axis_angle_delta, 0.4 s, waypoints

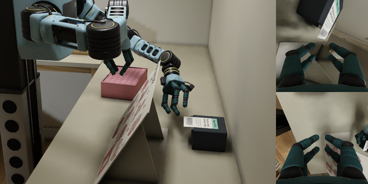R 310 -77 201, 2 0 -100, 99 -14 2, 14, tips 19 -15 131, 19 15 131, -19 15 131, -19 -15 131. L 526 -170 109, 14 -87 -47, 43 -37 82, 35, tips 19 25 131, 19 -26 131, -19 -26 131, -19 25 131. Base. Camera 477 -1359 655, -7 92 -39, 100 8 3

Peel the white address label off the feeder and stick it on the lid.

right position: 0.0 0.0 0.0; gripper: 1.4; thumb: 0.0 0.0 0.0; index: 0.0 0.0 0.0; middle: 0.0 -0.1 0.0; ring: 0.0 0.0 0.0
left position: 2.1 -4.0 -2.3; rotation: 0.28 -0.90 0.33 0.3; gripper: 3.4; thumb: 0.0 0.0 0.0; index: 0.0 0.0 0.0; middle: 0.0 0.0 0.0; ring: 0.0 0.0 0.0
base: 0.0 0.0 0.0
